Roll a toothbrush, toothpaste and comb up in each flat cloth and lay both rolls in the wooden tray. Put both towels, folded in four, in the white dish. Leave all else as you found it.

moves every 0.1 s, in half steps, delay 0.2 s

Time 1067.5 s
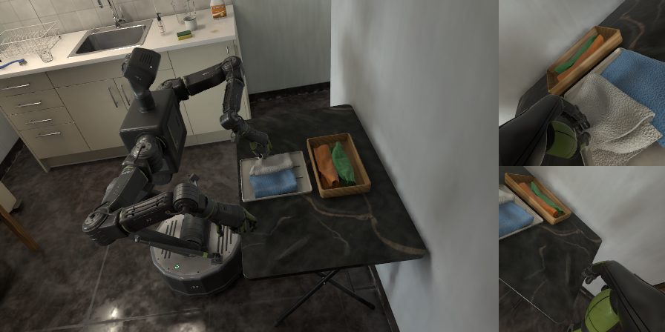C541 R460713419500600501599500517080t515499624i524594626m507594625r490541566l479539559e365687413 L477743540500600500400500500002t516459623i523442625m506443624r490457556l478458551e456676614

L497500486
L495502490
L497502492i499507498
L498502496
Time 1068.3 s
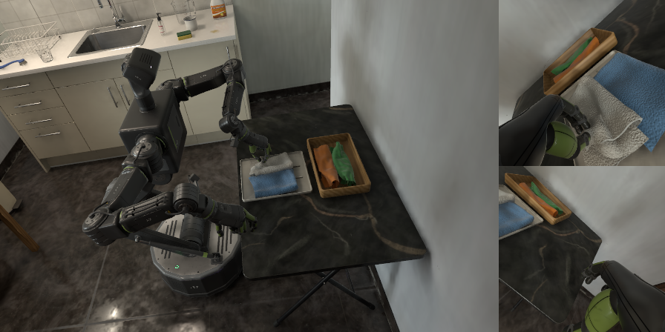C541 R460713419500600501599500517080t515499624i524594626m507594625r490541566l479539559e365687413 L477745535500600500400500500002t516459623i523442625m506443624r490457556l478458551e457678610

L497512500
L499510501
L499508501
L499506501t500496499i500502499m500500499r500501502l500501501
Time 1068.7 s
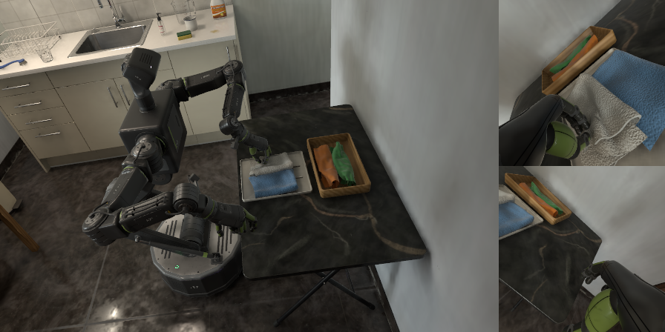C541 R460713419500600501599500517080t515499624i524594626m507594625r490541566l479539559e365687413 L476747535500600500400500500001t516459623i523443625m506444624r490457556l478458551e457679610

Lt500509501i500493500m501491501r500502505l501501502
L499504501t499517501i501487500m501486501r500504507l501502507
Lt499519502i500486501m501486502r500502508l500502505
Lt499516501i501487501m500490501l500501503
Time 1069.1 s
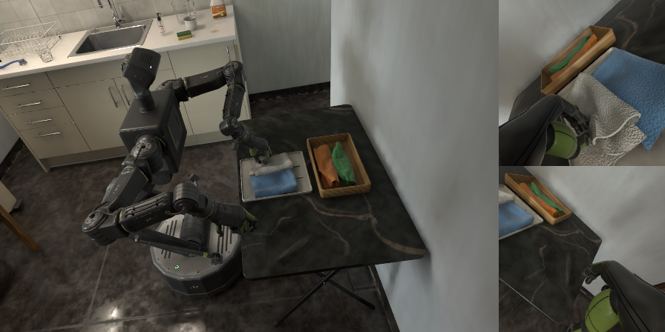C541 R460713419500600501599500517080t515499624i524594626m507594625r490541566l479539559e365687413 L476748535501600500400501500008t516463623i523440625m506440624r490458559l478459553e457680610

L499500501t500511501i500491501m500494501l500500502
Lt500507500i501493500m500495501
Lt500501500r500500501
Lt500497500l500500501
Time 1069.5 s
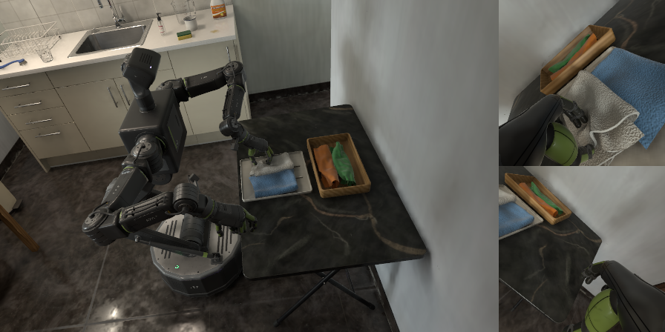C541 R460713419500600501599500517080t515499624i524594626m507594625r490541566l479539559e365687413 L476748535500600500400500500039t515481624i523427625m506428625r490460565l478460558e457680609

Lt500495500i500498500
L499500501i500500501m499500500
Li500498501
Lt501492499i500503500m500505499r500500499
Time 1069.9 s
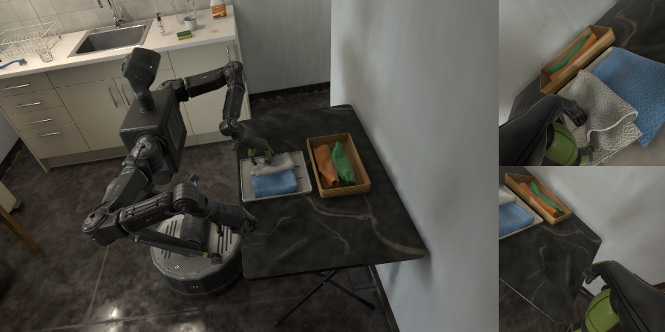C541 R460713419500600501599500517080t515499624i524594626m507594625r490541566l479539559e365687413 L476748535500600500400500500039t515479624i524425625m507426626r490460566l478460559e457680609

Lt501487497i499507499m500508498r500500497l501500498
L499502501t501486497i499508499m500509498
Lt500492498i500505499r500500497l501499497
L496500502t500499500m500502500r500500497
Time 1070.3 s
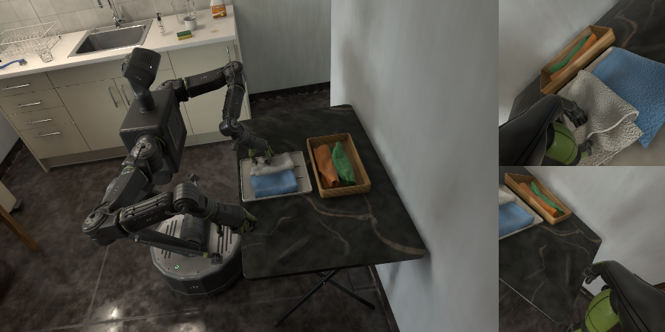C541 R460713419500600501599500517080t515499624i524594626m507594625r490541566l479539559e365687413 L476749535500600500400500500021t516468622i523431625m506433624r490460564l479460557e457680609

Lt500503501l500500498
Lt500504502i500499501m500500501r500500497l500500498
Lt500504502r500499498
Lr500499499
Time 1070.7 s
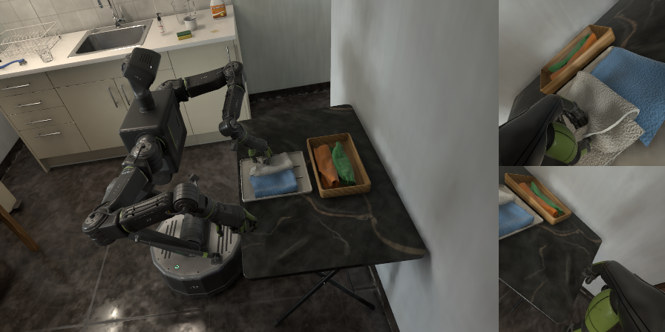C541 R460713419500600501599500517080t515499624i524594626m507594625r490541566l479539559e365687413 L476749535500600500400500500021t515469623i523432625m506434624r490460560l479460554e457680609

Li501500500r500499501l500500501
Lm500501500r500500502l500501502
L499498501r500500503l500501503
L499490501
L499480501r500500502l501500502
L500472500
L501470501t500501500r500500501
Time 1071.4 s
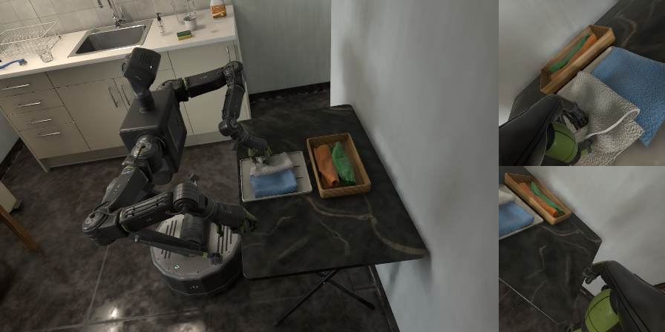C541 R460713419500600501599500517080t515499624i524594626m507594625r490541566l479539559e365687413 L476747535500600500400500500022t515471624i524432625m506435625r490459563l478461557e457679610

L499468504t500503500i500498500m500497500r500500501l500500501
L497466506t500509500i500494500m500492500r500500502e495472506
L496462510t500511500i500492500m500489500l500500502
L495460514t500509500
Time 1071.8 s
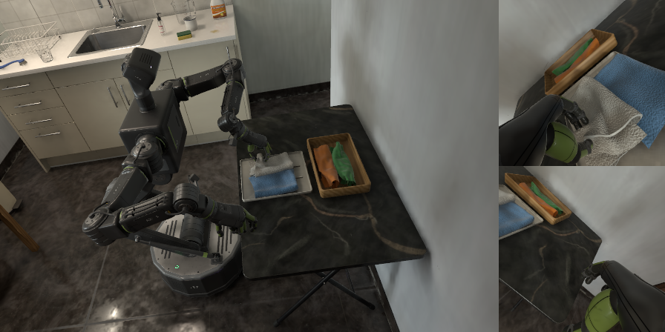C541 R460713419500600501599500517080t515499624i524594626m507594625r490541566l479539559e365687413 L475741535500600500400500500025t515472624i524431625m506434625r490459564l479461558e456674611

L492458517
L492460517
L495476511t500501500
hold
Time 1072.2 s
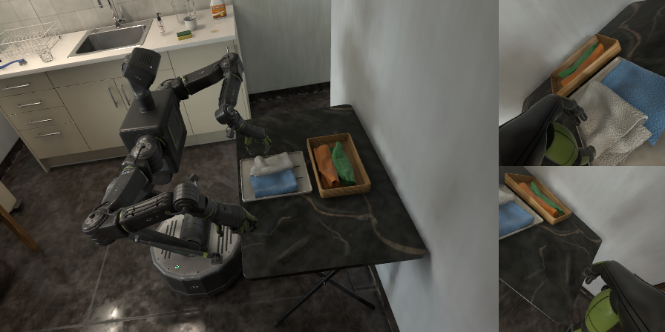C541 R460713419500600501599500517080t515499624i524594626m507594625r490541566l479539559e365687413 L474732538500600500400500500043t515482624i524424625m506424625r490459566l479461560e454670615

L500498503
hold
hold
hold
L501518501t500497499i499501500m500501500
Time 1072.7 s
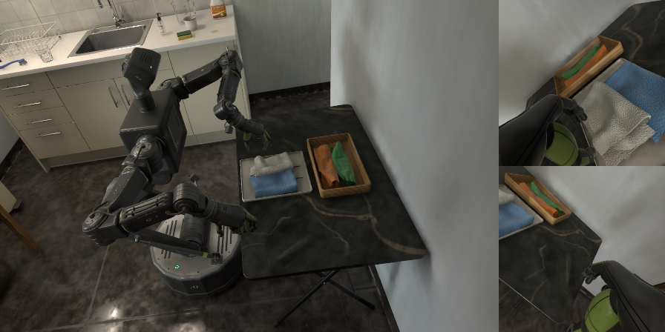C541 R460713419500600501599500517080t515499624i524594626m507594625r490541566l479539559e365687413 L474730539500600500400500500044t515483624i524424625m506424625r490459566l479461560e454669615

L501538501t500492499i499503500m500503500r500500498l500500498
L501544501t500497500i500501500m501500500r500501500l500501500
L501538501t500502501m500500501r500500501
L501532501l500500501
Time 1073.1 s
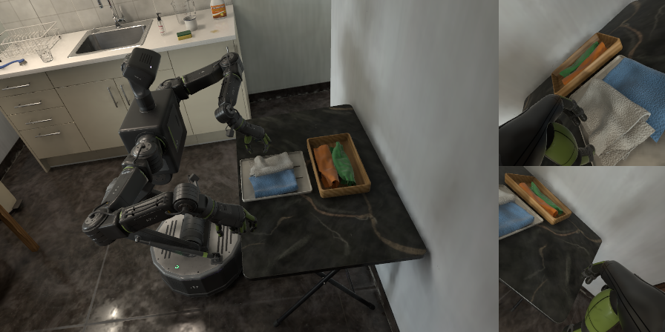C541 R460713419500600501599500517080t515499624i524594626m507594625r490541566l479539559e365687413 L474737539500600500400500500037t515478624i523426625m506425625r490460565l479461559e455673615

L500530500t500501500e504510493
L500526500t500500499i500501501m500501500
L499522501t500499500
L499520501i500501500
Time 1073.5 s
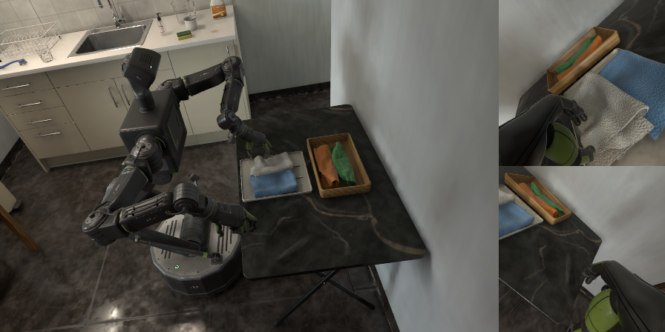C541 R460713419500600501599500517080t515499624i524594626m507594625r490541566l479539559e365687413 L475744539500600500400500500041t515480624i524425625m506425626r490460566l478461560e456676613

L499516501
L500512503
L500508503
hold
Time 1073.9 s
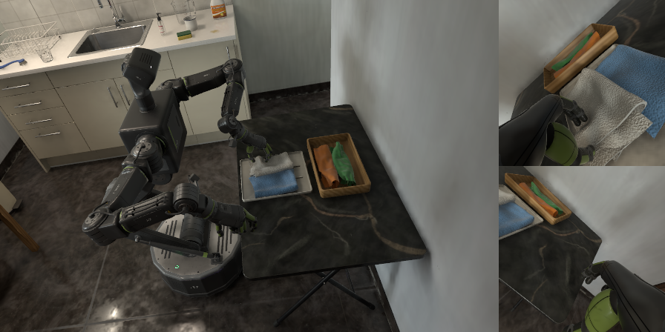C541 R460713419500600501599500517080t515499624i524594626m507594625r490541566l479539559e365687413 L475748539500600500400500500040t515480625i524426625m506425626r490460566l478461560e456679613

hold
L499500501t500495500i500504500m500505500
hold
Lt500495500i500505500m500505500
Lt500495500i500505500m500506500
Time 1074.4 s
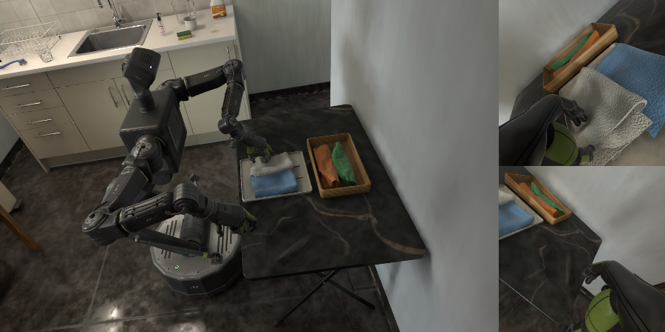C541 R460713419500600501599500517080t515499624i524594626m507594625r490541566l479539559e364687413 L475748539500600500400500500036t515478625i524428625m506427626r490460566l478461560e457679613

Lt500495500i500505500m500506500
Lt500495500i500505500m500506500
Lt500495500i500505500m500506500
Lt500495500i500506500m500506500
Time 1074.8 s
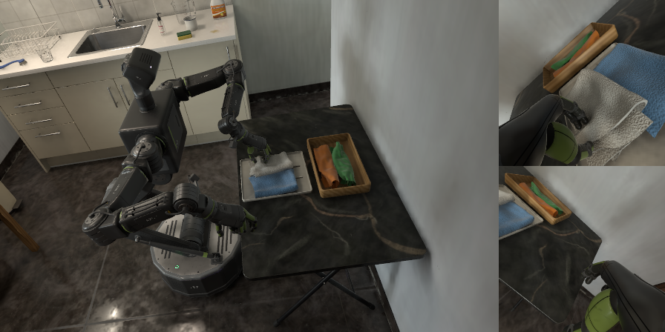C541 R460713419500600501599500517080t515499624i524594626m507594625r490541566l479539559e365687413 L475748539500600500400500500024t515473625i524433625m506434626r490460566l478461560e457679613

Lt500494500i500506500m500506500
Lt500494499i499507499m500506499
Lt500493499i499507499m500506499
Lt500493499i499507499m500506499
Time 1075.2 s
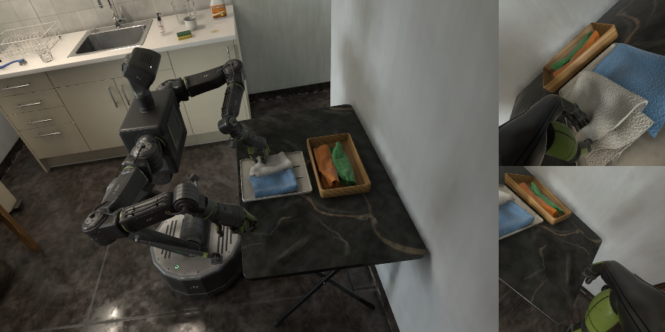C541 R460713419500600501599500517080t515499624i524594626m507594625r490541566l479539559e365687413 L475748539500600500400500500015t515469625i524437626m506440626r490460566l478461560e457679613

Lm500506499
Lt500498499i500507499m500506499
Li500502499m500507499
Lm500507499
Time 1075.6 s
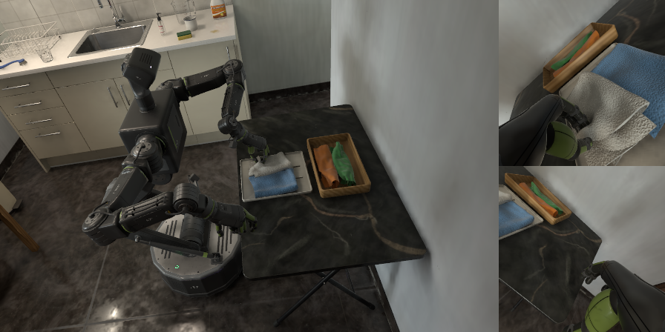C541 R460713419500600501599500517080t515499624i524594626m507594625r490541566l479539559e365687413 L475748539500600500400500500010t515468626i524441626m506444626r490460566l478461560e457679613

Lm500507499
Lt500491498i499504499m499504498r500500499
Lt500485496i499507499m499506496r500500497l501500498
Lt501479493i498509497m499508494
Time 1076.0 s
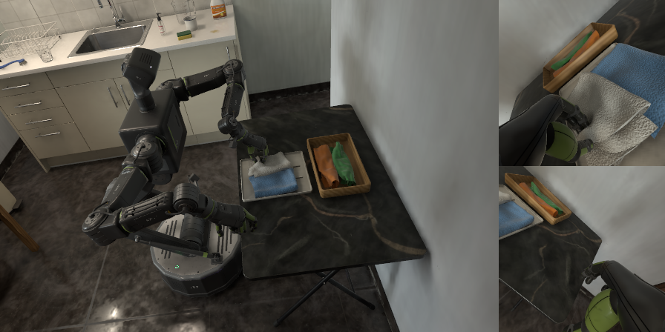C541 R460713419500600501599500517080t515499624i524594626m507594625r490541566l479539559e365687413 L475748539500600500400500500011t515471625i524443625m507448627r490459566l478461560e457679613

Lt502479494r500500497l501500497
Li498508497r500500497
Ll501500497
Lr500500497
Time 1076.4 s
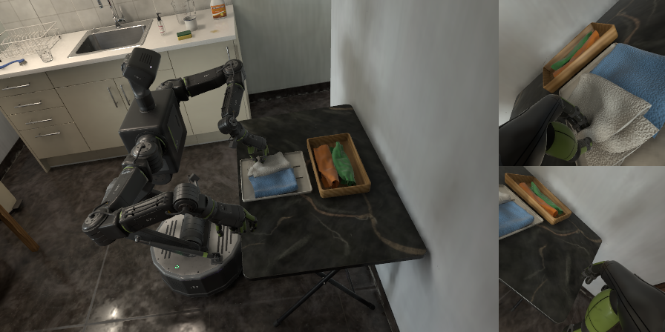C541 R460713419500600501599500517080t515499624i524594626m507594625r490541566l479539559e365687413 L475748539500600500400500500006t515467625i524445625m508447626r490460563l479461557e457679613

Lm498510495r500500497l500500498
L500502503l500500498
Lt501481494r499500497l500500498
Ll500499498
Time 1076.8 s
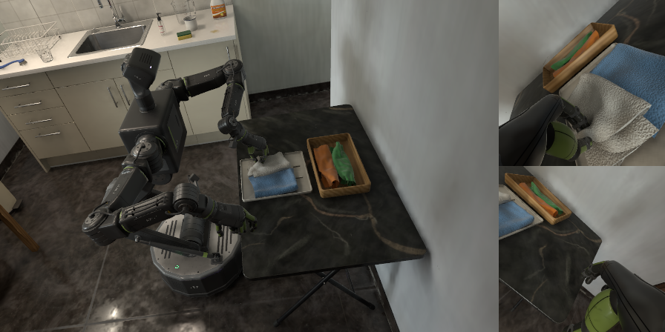C541 R460713419500600501599500517080t515499624i524594626m507594625r490541566l479539559e365687413 L475748539500600500400500500006t515467625i524445625m507447626r491460559l479461554e457679613

Lr500499498
Ll500499499
Ll500499499
Lr499499499
Ll500499499
Lr499499499
Lr500498499
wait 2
L499496501
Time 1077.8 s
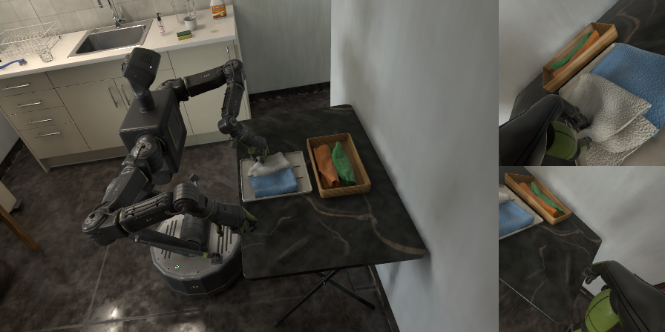C541 R460713419500600501599500517080t515499624i524594626m507594625r490541566l479539559e365687413 L475749539500600500400500500006t515467625i523445625m507447626r490457556l478458551e457679613

L500492503
L501488501
L501486501
L501484501
L501482501
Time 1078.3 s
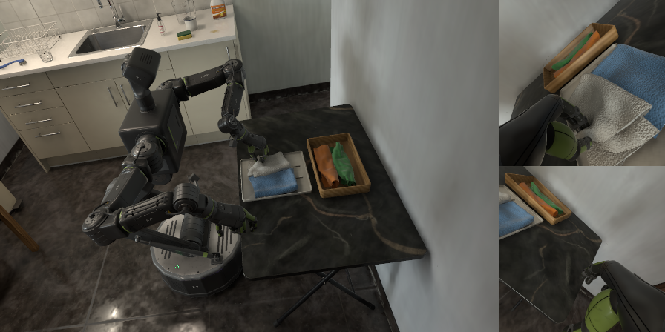C541 R460713419500600501599500517080t515499624i524594626m507594625r490541566l479539559e365687413 L475747539500600500400500500006t515467625i523445625m507447626r490457556l478458551e456678613

L501480499
L501480499
L501478499
L503478500
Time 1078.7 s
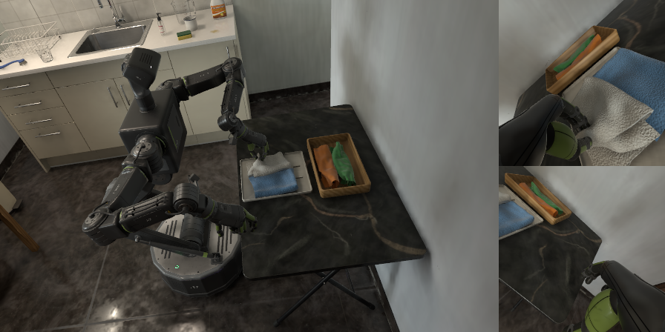C541 R460713419500600501599500517080t515499624i524594626m507594625r490541566l479539559e365687413 L475743539500600500400500500006t515467625i523445625m507447626r490457556l478458551e456676613

L501486501
L499494501
hold
hold
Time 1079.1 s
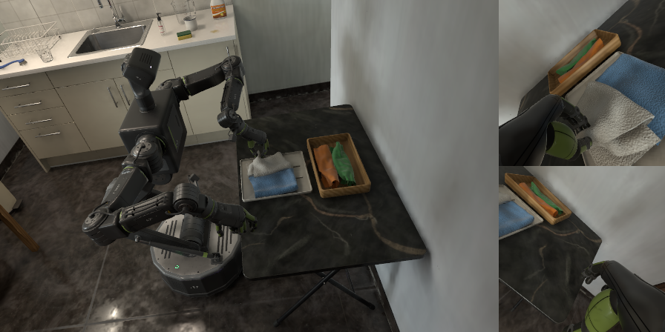C541 R460713419500600501599500517080t515499624i524594626m507594625r490541566l479539559e365687413 L476740538500600500400500500006t515467625i523445625m507447626r490457556l478458551e456675614

L503492500
L507484498
Lt501492497i500498500m499499498r500501502l500501501
Lt500513501i501482502m500480501r500501503l501501503
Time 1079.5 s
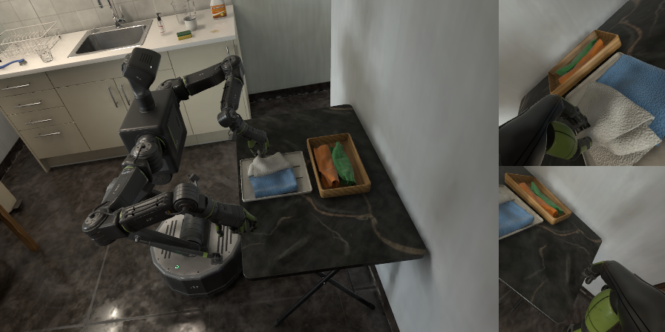C541 R460713419500600501599500517080t515499624i524594626m507594625r490541566l479539559e365687413 L476738538500600500400500500006t515467625i523445625m507447626r490457556l478458551e456674614

L499498501t500527500i501471501m500469500r500503508l501502507
Lt500531499i499473499m500472499r500501505l501501505
Lt500520498i499481498m499480498l500501503
Lt500508499r500500502l500500502
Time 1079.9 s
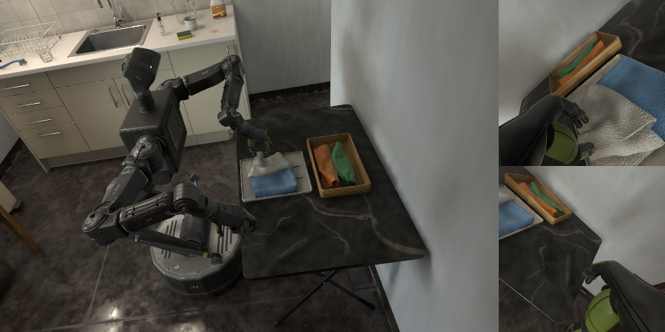C541 R460713419500600501599500517080t515499624i524594626m507594625r490541566l479539559e365687413 L476738538500600500400500500054t515488625i524419627m507419626r490459562l479460557e456674614

Lm500496500
Lr500500502
Lr500500502l500500501
L496498502
hold
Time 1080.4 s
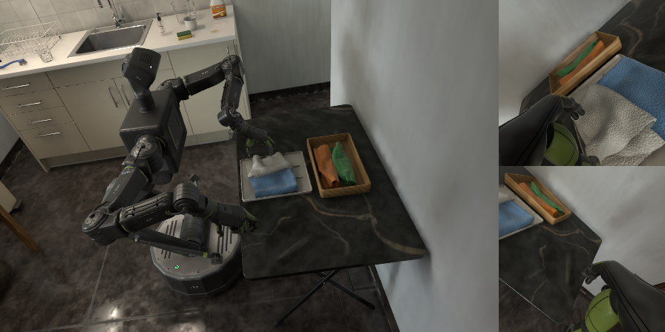C541 R460713419500600501599500517080t515499624i524594626m507594625r490541566l479539559e365687413 L476738538500600500400500500071t515496624i523411625m506410625r490459564l478460558e456674614

L493498502l501500501
L490498502e500494497
L490498502e500494497
L490498502e500496494
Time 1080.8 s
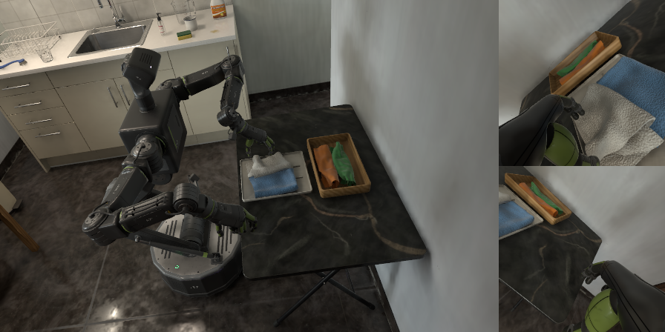C541 R460713419500600501599500517080t515499624i524594626m507594625r490541566l479539559e365687413 L475738538500600500400500500071t515496624i523411625m506410625r490459566l479461559e455674613

L490498502e500496497
L487498502
L487498502
L487496502
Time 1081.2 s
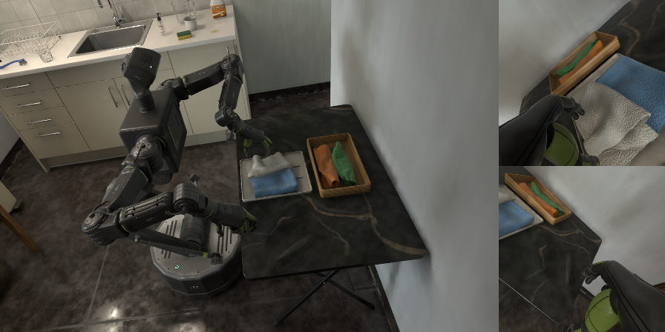C541 R460713419500600501599500517080t515499624i524594626m507594625r490541566l479539559e364687413 L473738538500600500400500500071t515496624i523411625m506410625r490459566l479461560e455673613

L490496502
L492496500
L493496502
L493492502
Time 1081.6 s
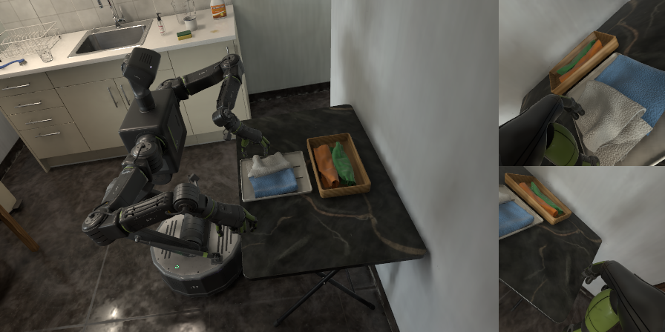C541 R460713419500600501599500517080t515499624i524594626m507594625r490541566l479539559e364687413 L471737538500600500400500500071t515496624i523411625m506410625r490459566l479461560e455672613

L494486503
L496480502
L496474502
L496470502
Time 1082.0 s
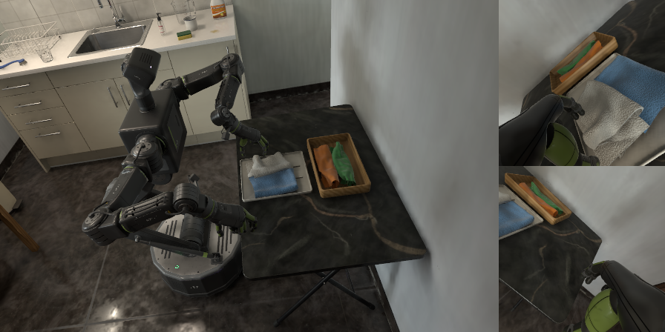C541 R460713419500600501599500517080t515499624i524594626m507594625r490541566l479539559e364687413 L470735538500600500400500500071t515496624i523411625m506410625r490459566l479461560e455671613

L496468502
L497480503
hold
hold
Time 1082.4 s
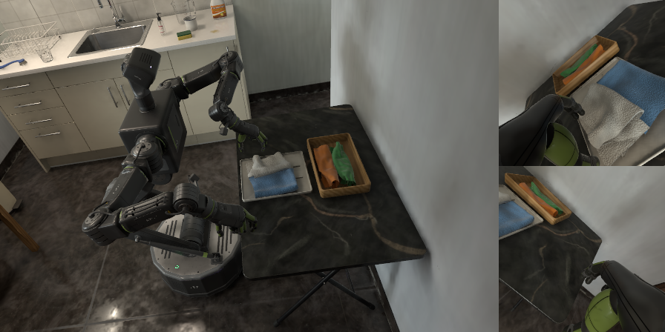C541 R460713419500600501599500517080t515499624i524594626m507594625r490541566l479539559e364687413 L469729538500600500400500500071t515496624i523411625m506410625r490459566l479461560e454668613

hold
R514500543501484499500t500513500i500489500m500488500 L502494516497514500500t500488500i500513500m500512500
R529500585506470497500 L504490531493530499500
R537500604507466496500t500512500i500489500m500488500 L507490539491534497500t500489500i500513500m500512500e478504581
R535502599507466496500t500511500i500489500m500488500 L507490537491534497500t500497500i500505500
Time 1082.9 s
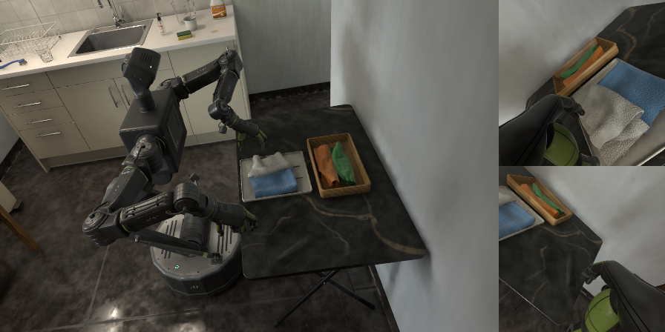C541 R462713425500600502597499525069t515505624i524589626m507588625r490541566l479539559e368687412 L469728540501600499400501507060t515491625i523417625m507416626r490459566l479461560e453669621

R532506594507466498500t500510500i500488500m500488500 L504490531493534496500t500498500i500503500m500504500
R532506591508466497500t500510500i500488500m500488500 L502492530491534497500t500497500
R531506590508466497500t500509500i500487500m500488500 L505494530493534499500t500496500
R528506590508466497500t500509500i500488500m500489500 L506494528493534499500t500496499i500502500m500503499l500500499
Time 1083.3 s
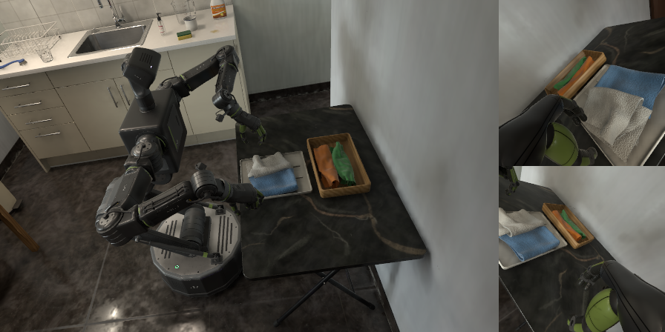C541 R470714447501600507587495549040t515518624i524574626m507573625r490541566l479539559e380688412 L470727547502600493406504533044t515484625i523425625m506425625r490459566l479461560e447672638

R529506588507466496500t500510500i500494500m500495500 L504496525491534497500t499500500i500499500m500501500l500501500
R527508586507466496500t500501500 L503496523493534496500t499500500i500499500m500499500
R524508583508466497500t500505499i500495499m500496499r500500499l500500499e564504511 L505496518493534496500i500499500
R524508580508468497500t500500499i500498500m500499500r500499500l501500500e563504515 L505498515491534497500t500499500m500499500
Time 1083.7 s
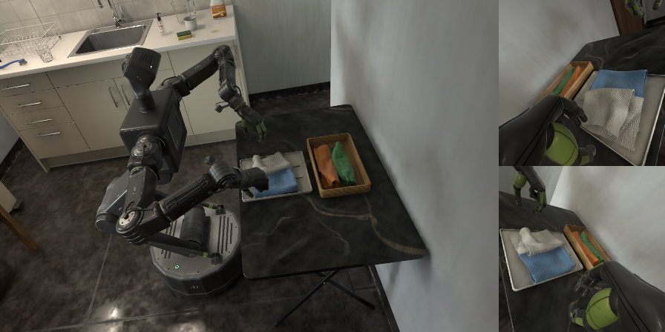C541 R477716466501599513571490569018t515529624i524562626m507562625r490541566l479539559e395690413 L472726552501599487417508556039t515481624i523426625m506427625r490459566l479461559e440676650

R524508580505472494500t501507499i499496499m500497499r500500499l500500499e563506518 L503500514486530492500
R521512580503476494500t500503500i500501500m500500501r500500501l500500501e561508522 L503500514480524489500
R519510579503478494500t500502500i500498500m500498500 L502502513477522487500
R519510579504478496500t500506498i500496499m499496498r500500498l500501498 L502502513477522487500
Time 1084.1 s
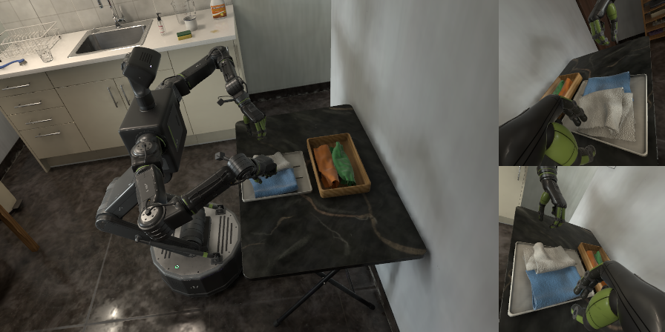C541 R482719484500598518553485583012t515532623i523559625m507560625r490540565l479539559e409691417 L473726554502598478433518573040t515481624i523425625m506425625r490459566l479461560e434681658

R519514579504478496500t500501500i500499500m500499499r499500500l501500500 L502506513477524487500
R521514577503478494500t500499501i500502500m500502500r500500501 L503506511477524487500
R519516576503478494500l500500501 L503508508477522487500
R516516573504478493500m500502501r500500501 L503508508477522487500
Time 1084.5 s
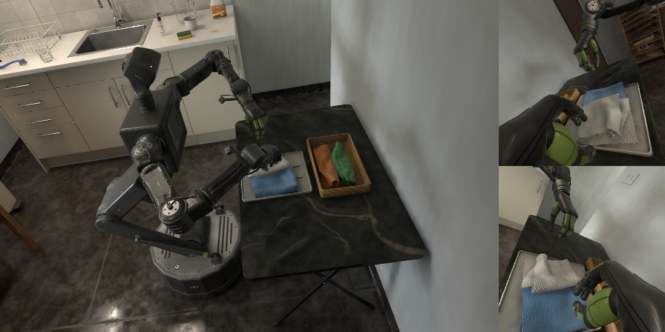C541 R486722502500598521537481591006t516536623i523557625m506558624r490540565l479539559e423694425 L474727556506592461449537578040t515481624i523426625m506425625r490459566l479461560e427688664

R515518569504478493500e549510541 L503510508477522487500
R515520566504478496500 L503510508478522485500
R512520560504480496500 L503510506478524485500
R507522556503478494500 L502512504477524487500
